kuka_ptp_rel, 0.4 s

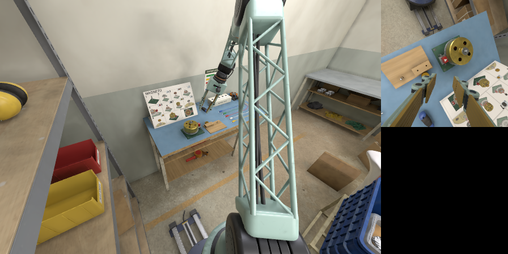R joints 34 44 88 26 52 -15, 806 -375 166, 18 30 -94, 55 76 35, 50. Torso joints 165. Base. Camera 54 168 745, 67 -37 -64, -49 -87 0

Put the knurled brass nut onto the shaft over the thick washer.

PTP_REL {A1 -4.71, A2 7.27, A3 -9.04, A4 -20.80, A5 5.47, A6 -6.04}
